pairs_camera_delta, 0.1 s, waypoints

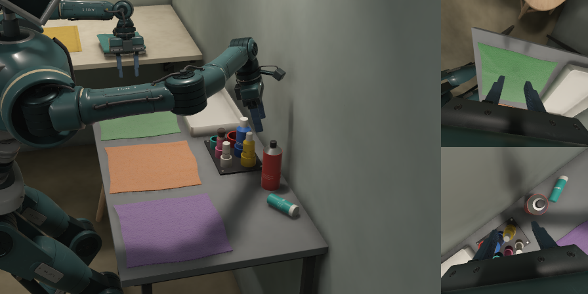R 108 -72 1675, 24 86 45, -14 49 -86, 69. L -308 -247 2052, 4 96 27, 97 -11 24, 42. Base. Camera 947, 2 -86 -50

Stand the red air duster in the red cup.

R: position x=+26 y=+22 z=-53 rotation rx=+0.0 ry=-9.7 rz=-5.3 | L: rotation rx=-0.1 ry=+0.8 rz=+0.5 | base forward=+0 left=+0 turn_left=+0.0
